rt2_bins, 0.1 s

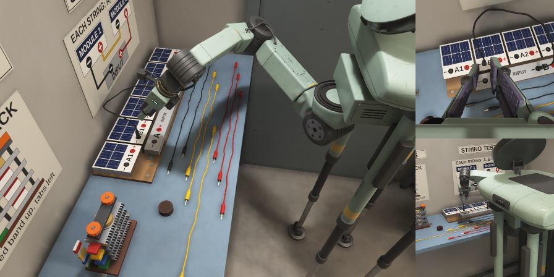R 773 27 164, 57 -16 -81, -28 -96 -1, 20. Camera 499 699 806, 8 -67 -74, -99 -12 -1

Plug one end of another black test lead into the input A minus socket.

0 120 133 133 132 140 107 212
